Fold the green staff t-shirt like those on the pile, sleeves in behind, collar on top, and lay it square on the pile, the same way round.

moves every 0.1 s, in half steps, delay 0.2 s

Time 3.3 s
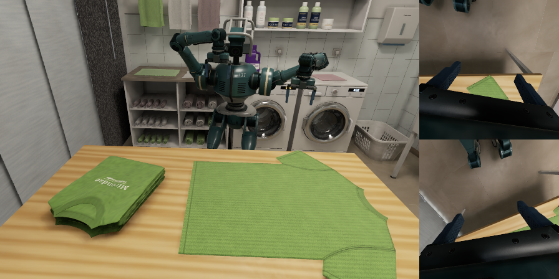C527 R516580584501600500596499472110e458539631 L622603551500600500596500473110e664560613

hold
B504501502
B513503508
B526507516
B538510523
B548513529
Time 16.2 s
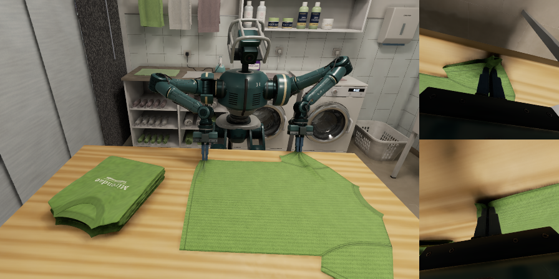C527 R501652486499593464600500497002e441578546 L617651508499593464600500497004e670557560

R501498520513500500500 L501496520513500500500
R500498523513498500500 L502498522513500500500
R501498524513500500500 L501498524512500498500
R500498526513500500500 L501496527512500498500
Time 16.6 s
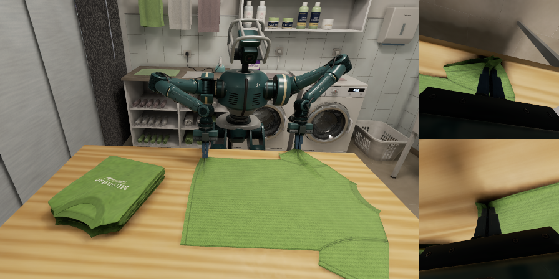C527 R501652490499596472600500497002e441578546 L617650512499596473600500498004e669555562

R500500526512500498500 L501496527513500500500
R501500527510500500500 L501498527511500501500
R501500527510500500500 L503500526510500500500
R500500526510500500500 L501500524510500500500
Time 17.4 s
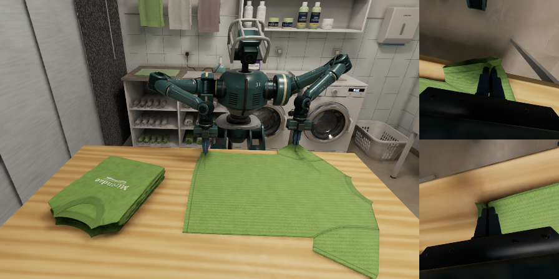C527 R501651501500599487600500497002e440578548 L618649523499599488600500498004e671555565

R500502510504500499500 L500500510
hold
R500500500500500500500
L500500500
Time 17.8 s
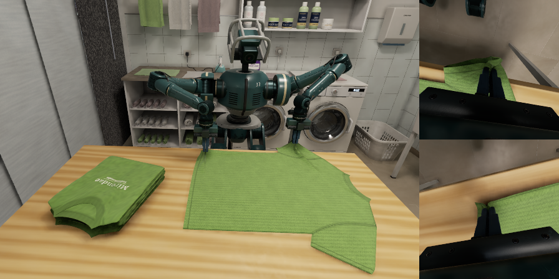C527 R501651505500600492600500497002e440577548 L618649526500600492600500497004e671555566

hold
hold
B492500500
B477500500
B462500500
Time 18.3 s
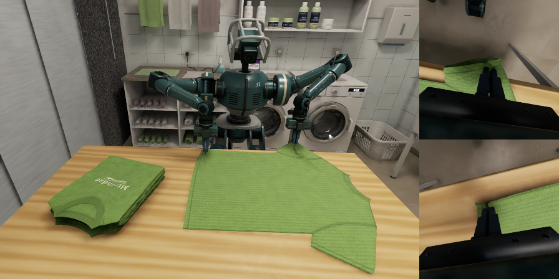C527 R501651505500600492600500497002e440577548 L618649526500600492600500497004e671555566

B454500500
B455500500
B465500500
B481500500
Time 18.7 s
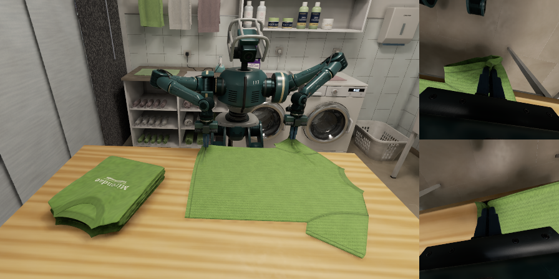C527 R502651519500600492600500497002e440577562 L618649540500600492600500497004e672555580

hold
hold
hold
hold
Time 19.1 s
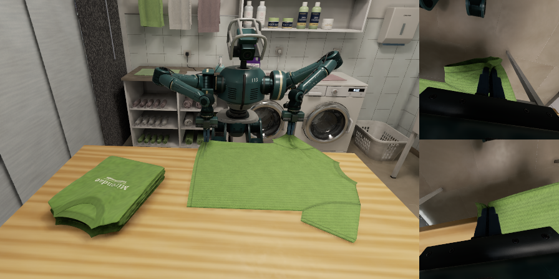C527 R502651529500600492600500497002e440577572 L618649551500600492600500497004e672555590

hold
hold
R500496500503500500500 L500492500
R500492500504500499500 L498484501503500500500
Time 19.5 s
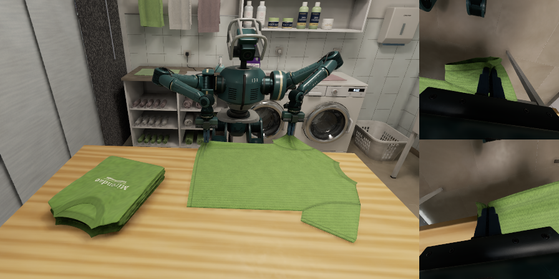C527 R502651528500600492600500497002e440577572 L618649550500600492600500497004e672555589

R500490497504500499500 L499480498
R500490497506500501500 L500480497504500499500
R500490497506500501500 L501476494506500501500
R500488497507500499500 L501474494506500501500
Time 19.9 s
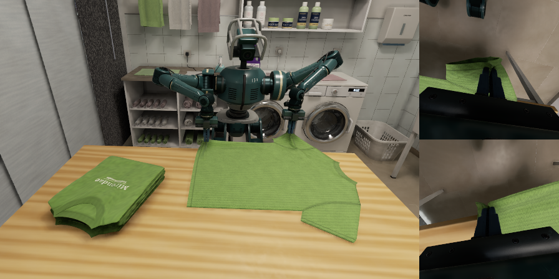C527 R502650528500600494600500497002e441576572 L618646550500600493600500497004e672555591

R500486497507500499500 L499472493506500501500
R500486497507500499500 L500470490506500498500
R499486493507500499500 L499470486506500498500
R498486491508500501500 L499470483507500499500
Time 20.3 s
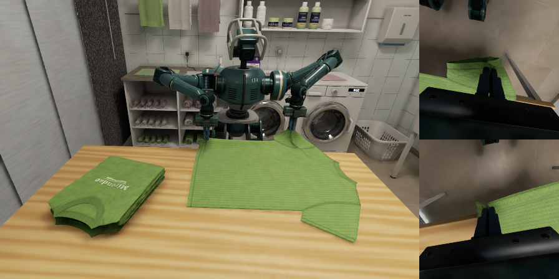C527 R502647528500600500600500497002e442575571 L618640548499600498600501498004e672554592

R500486490510500500500 L499470480507502499500
R500488490510500500500 L500470477506502501500
R498488488508500501500 L500468474506500501500
R500486487508500501500 L500470472507500499500
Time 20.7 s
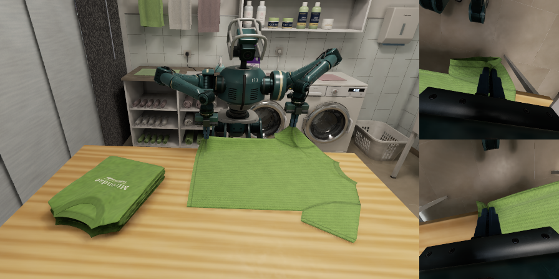C527 R502644526500600507600500497002e444575569 L618633544500600503600500497004e670551591

R500486487510500500500 L498472468506500498500
R499488486510500500500 L498472466506500498500
R499488483509500498500 L500472464507500499500e486504473
R501488482509500498500 L500474462506500501500e492514468
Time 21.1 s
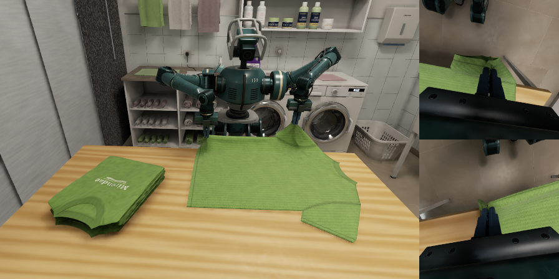C527 R502641523500599514600500497002e447574566 L618626538500600508600500497004e666549587

R499490480508500501500 L499478460506500501500e493518465
R499492480508500501500 L498480458507500499500e490518462
R498492481508500501500 L498482456507500499500e486518460
R499492483510500500500 L498484456504500499500e485518461
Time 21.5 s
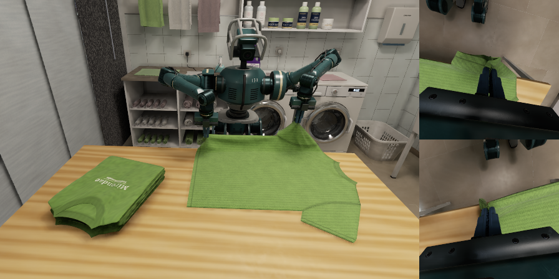C527 R502639519500598521600500497002e450574563 L617621530500599513600500497004e664551581

R499494480509500498500 L499486457504500499500
R499496480507500499500 L499488457507500499500
R499496480507500499500 L498490458507500499500
R501496482507500499500 L499492460504500499500
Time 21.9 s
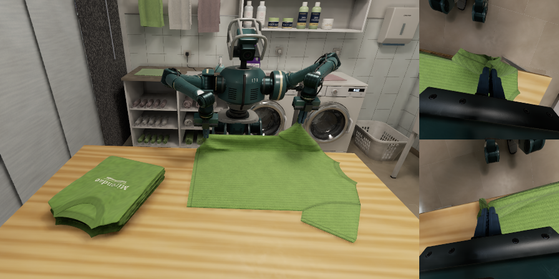C527 R502637515501596528600500497002e455575559 L617617520500598518600500497004e660555572

R499496483507500499500 L500494462504500499500
R499498483506500501500 L499494463504500499500
R500500484506500501500 L498496466503500500500e481520469
R499500486506500501500 L500498467503500500500e491534469
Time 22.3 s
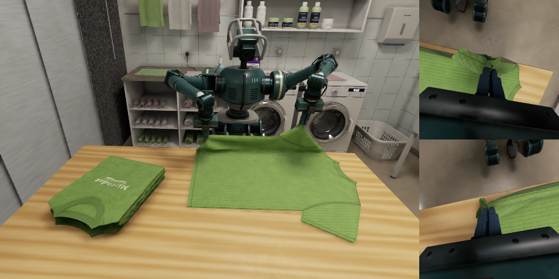C527 R501636511501594533600500497002e459576556 L617615511501597523600500497004e653555565

R500500487506500501500 L499500470503502500500e494544467
R500500490504500499500 L499500476503502500500e496544470
R501500494 L500500487502500499500e499528483
R500500497 L502500496
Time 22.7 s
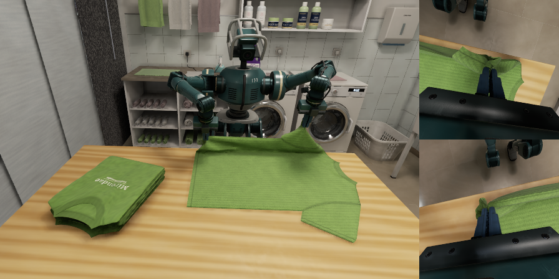C527 R501636508501593537600500497002e463577553 L617615504500597525600500496004e650562558

hold
hold
hold
hold
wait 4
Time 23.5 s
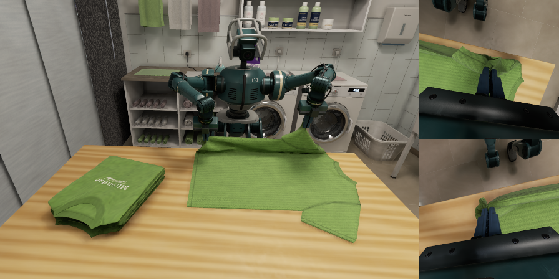C527 R501636507501593537600500497002e464578552 L617615503501597526600500497004e650565556

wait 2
R501500502 L500500503 B501500500
R501500504 L501500504 B502500499
R501500504501498502500 L503500508500498500500 B503500498
R502500506 L503500510 B504501498
R503500508 L504500512 B505501498
R505500509 L504500515 B506501498
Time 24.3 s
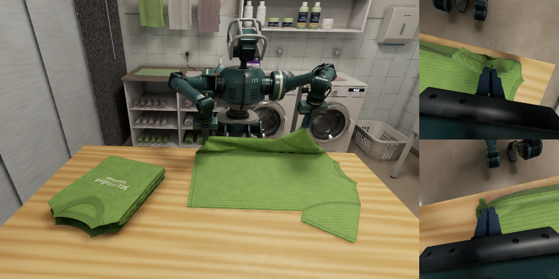C527 R501636507501593537600500497002e464578552 L617615503501597526600500497004e651565556

R504500512 L502500516 B507500497
R506500513500498500500 L505500516500498500500 B508500496
R506500513e495490507 L506500521 B508501496
R507500515502498499500 L506500523 B509501496
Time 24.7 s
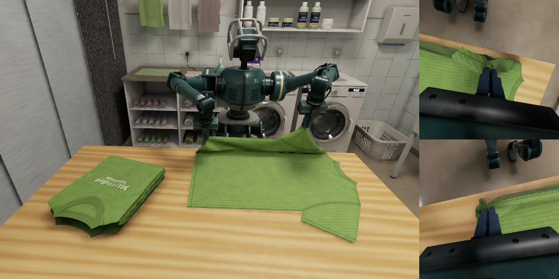C527 R501636507501593538600501497002e463577551 L617615503501597525600500497004e653565555

R505498516500498500500 L509500524500498500500 B510501495
R505500516500498500500 L507500525 B511501494
R508500519 L508500529503498500500 B512501494
R509500521500498500500 L509500531503496500500 B513502494
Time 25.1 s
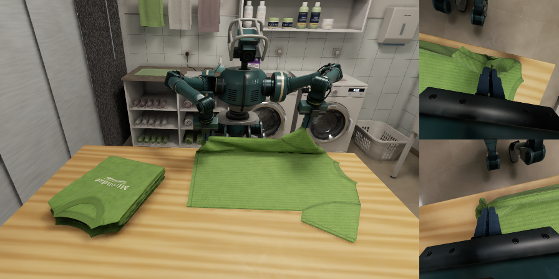C527 R501636507501593537600500497002e460576549 L617615503501597525600500497004e657564553

R509500521500496500500 L509500531 B513502494
R509500521 L510500533500498500500 B514501494
R509500524500498500500 L510498535500498500500 B514501494
R509500524502496499500 L509498534500498500500 B515502493
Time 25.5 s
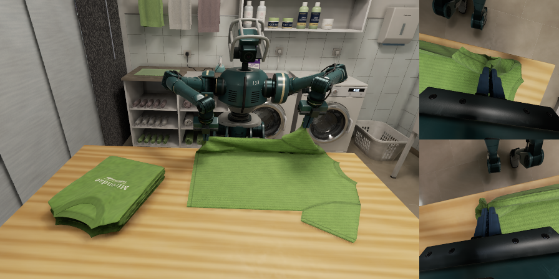C527 R502636507501593538600500497002e458575547 L617615503501596526600500497004e661564550

R510500525 L511500537500496500500 B515502492
R510500525500498500500 L511500537 B516501492
R510500525500496500500 L510500538500498500500e526512523 B516501493
R511500527 L510500538502496499500e526514523 B516502493
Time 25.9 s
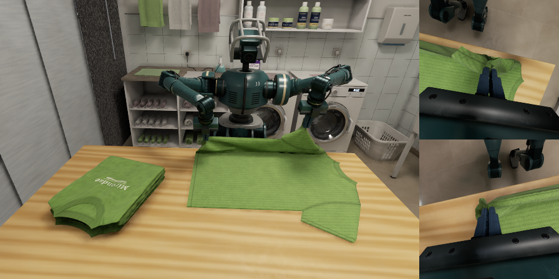C527 R501636507501593538600500497002e454575544 L617615503500597526600500497004e665565546

R511500527500498500500e493488511 L514500540 B516502492
R511500527500496500500 L512498541500498500500 B517502492
R511500527 L509500541500496500500 B517501492
R511500527500498500500 L511502540 B517501492
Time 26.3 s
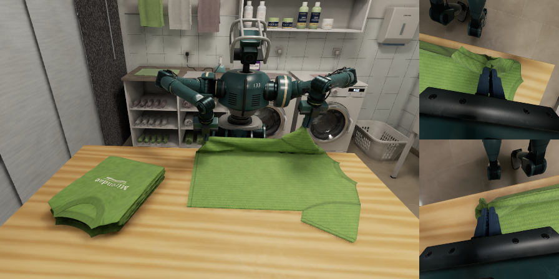C527 R502636507501593538600500497002e451573541 L617615503501597526600500497004e670567542

R510500528500496500500 L511500540500498500500 B517502492
R510500528 L511498540500496500500 B517502492
R511500527500498500500 L513500538 B517502492
R511500527500496500500 L511500540502498499500 B517502492
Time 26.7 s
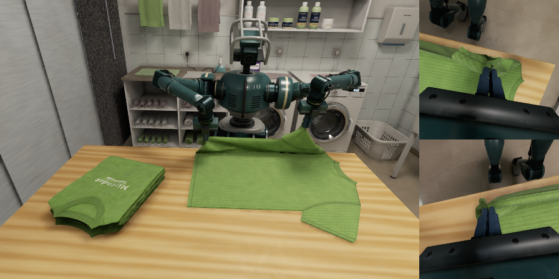C527 R501636507501593538600500497002e448572538 L617615503501597525600500497004e673569538

R510500525 L511500540502498499500 B516502492
R510500525500498500500 L511500540500496500500 B516501492
R510500525502496499500 L510498538 B516501493
R510500525 L510500535500498500500 B515501493
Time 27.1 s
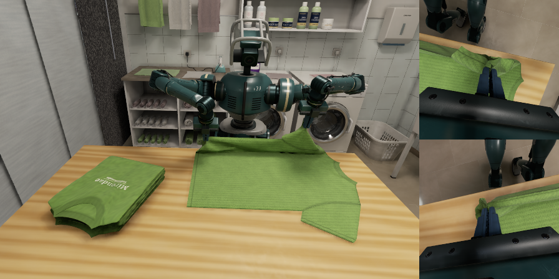C527 R502636506501593538600500497002e445572535 L617615503501597526600500497004e676573533

R509500524500498500500e498492507 L512500534500498500500 B515502493
R509500524500498500500 L510500535500496500500 B514502493
R510500523500498500500 L508500532 B514502494
R509500521500496500500 L508500529502498499500 B513501494
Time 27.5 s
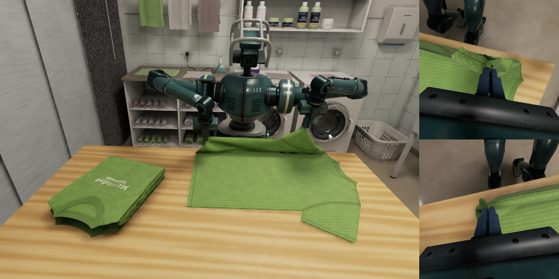C527 R501636506501593538600500497002e443571532 L617615503501597525600500497004e678577529

R508500519 L508500529 B513501494
R508500519500498500500 L508500529500498500500 B512501494
R506500518 L508500527 B511501495
R506500518500498500500 L509500524501498502500 B510501495
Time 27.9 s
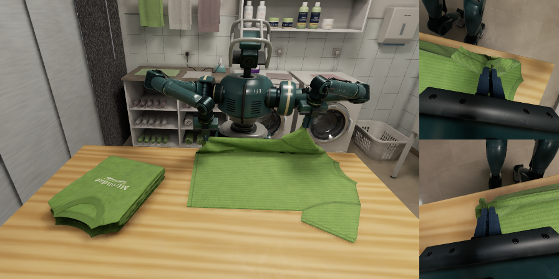C527 R501636506501593538600500497002e441571528 L617615503501597526600500497004e680581524

R507500515 L506498521 B509501495
R506500513500498500500 L505500519502498499500 B508501496
R504500512 L505500519 B508501497
R504500512500498500500 L505500516 B507501497
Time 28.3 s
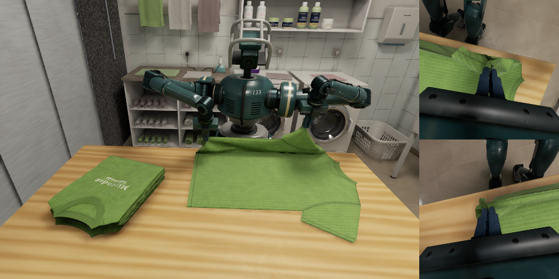C527 R501636506501593537600500497002e439571526 L617615503500597526600501497004e680585521

R505500509 L504500515500500500500 B506501497
R503498508 L503500513 B505500498
R502500506 L502500509 B504500498
R501500504 L502500506500498500500 B503500498
